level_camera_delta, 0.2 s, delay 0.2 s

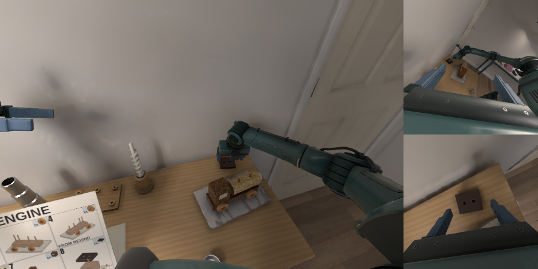R 119 595 526, -2 95 32, 100 0 6, 88. L -326 220 298, 91 27 31, 40 -39 -83, 110. Base. Head -17 41. Camera 1432, 0 66 75, 100 0 0

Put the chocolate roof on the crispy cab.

R497516503500499501500 L500500500 B500500500 E500500
